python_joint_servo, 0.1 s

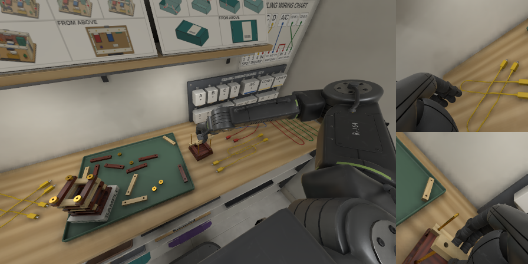R joints 110 63 -122 127 51 -58 74, 482 -221 129, 0 0 -100, 100 7 0, 11, tips 12 28 104, 20 51 105, 6 52 105, -8 34 48, -18 34 44. L joints 36 116 -48 113 89 -39 28, 401 520 203, 0 0 -100, -97 -26 0, 81, tips 13 10 103, 18 -89 104, 3 -90 105, -11 -90 102, -24 -88 86. Torso joints 709. Base. Head -25 44. Camera 127 -34 564, 65 -30 -69, -42 -91 0
right.servo_j([1.921, 1.100, -2.131, 2.220, 0.899, -1.007, 1.290])
right.gripper.move(0.011)
right.move_thumb(0.012, 0.028, 0.104)
right.move_index(0.020, 0.051, 0.105)
right.move_middle(0.006, 0.052, 0.105)
right.move_ring(-0.008, 0.034, 0.048)
right.move_little(-0.018, 0.034, 0.044)
left.servo_j([0.624, 2.022, -0.835, 1.978, 1.546, -0.689, 0.497])
left.gripper.move(0.081)
left.move_thumb(0.013, 0.010, 0.103)
left.move_index(0.018, -0.089, 0.104)
left.move_middle(0.003, -0.090, 0.105)
left.move_ring(-0.011, -0.090, 0.102)
left.move_little(-0.024, -0.088, 0.086)
torso.move(0.709)
base.move(0.000, 0.000, 0.000)
head.move(-0.435, 0.767)

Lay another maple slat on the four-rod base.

right.servo_j([1.910, 1.099, -2.134, 2.219, 0.884, -1.002, 1.297])
right.gripper.move(0.000)
right.move_thumb(0.014, 0.044, 0.098)
right.move_index(0.018, 0.042, 0.102)
right.move_middle(0.005, 0.044, 0.101)
